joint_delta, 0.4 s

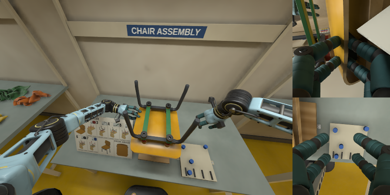R joints 106 74 -113 125 -100 74 -41, 435 -277 1046, 21 0 -98, 5 -100 1, 35, tips 19 -26 131, 19 26 132, -19 26 131, -19 -26 131. L joints 56 36 -82 54 -19 73 61, 512 88 979, -11 -98 -17, 10 16 -98, 1, tips 19 10 130, 19 -7 130, -19 -7 131, -19 11 130. Torso joints 799. Base. Camera 137 7 1503, 72 6 -70, 8 -100 0

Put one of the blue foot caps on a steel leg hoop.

R404545401432303346644500t500501500i500500500m500499500r500500500 L502504498509497492503499t501474483i499531481m499533478r499459462 B500500500
